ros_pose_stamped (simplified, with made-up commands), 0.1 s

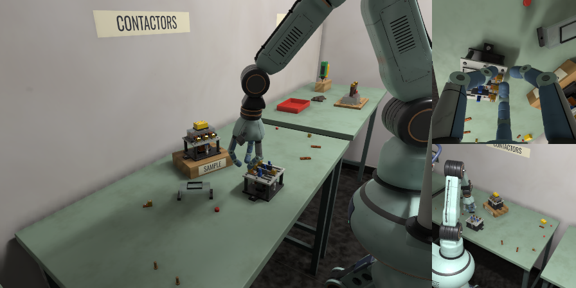R 366 162 122, 9 -1 -100, 96 -27 9, 21, tips 0 -19 147, 16 9 146, -16 9 147. Base. Camera 3 807 512, 54 -74 -41, -81 -58 -3
pose: {position: {x: 0.3656, y: 0.1618, z: 0.1222}, orientation: {x: 0.796, y: 0.604, z: 0.035, w: 0.031}}
gripper: {position: 0.0213}
thumb: {thumb_x: 0.0000, thumb_y: -0.0187, thumb_z: 0.1465}
index: {index_x: 0.0159, index_y: 0.0095, index_z: 0.1461}
middle: {middle_x: -0.0163, middle_y: 0.0095, middle_z: 0.1466}
base: {forward: 0.0000, left: 0.0000, turn_left: 0.000}

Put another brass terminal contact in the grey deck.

pose: {position: {x: 0.4077, y: 0.2017, z: 0.1135}, orientation: {x: 0.852, y: 0.522, z: 0.037, w: 0.015}}
gripper: {position: 0.0210}
thumb: {thumb_x: 0.0000, thumb_y: -0.0185, thumb_z: 0.1465}
index: {index_x: 0.0159, index_y: 0.0097, index_z: 0.1461}
middle: {middle_x: -0.0163, middle_y: 0.0097, middle_z: 0.1466}
base: {forward: -0.0001, left: -0.0001, turn_left: 0.000}
